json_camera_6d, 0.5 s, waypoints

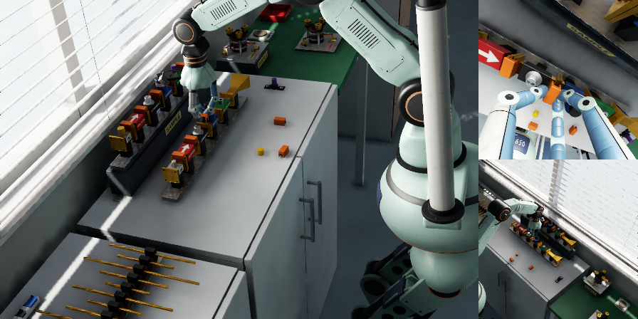R -99 -129 1723, 9 81 58, 36 -57 74, 9, tips 0 -26 146, 6 2 148, -6 2 147. Base. Camera 1002, -9 -81 -58
{"arm": {"position": [-0.099, -0.129, 1.723], "rotation": [-0.930, -0.139, 0.341, 0.357, -0.568, 0.742], "gripper": 0.009, "thumb": [0.000, -0.026, 0.146], "index": [0.006, 0.002, 0.148], "middle": [-0.006, 0.002, 0.147]}, "base": [0.000, 0.000, 0.000]}

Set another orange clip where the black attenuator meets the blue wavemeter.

{"arm": {"position": [-0.094, -0.125, 1.734], "rotation": [-0.932, -0.136, 0.335, 0.350, -0.569, 0.744], "gripper": 0.009, "thumb": [0.000, -0.019, 0.144], "index": [-0.009, -0.005, 0.139], "middle": [0.007, -0.004, 0.139]}, "base": [0.000, -0.001, 0.001]}
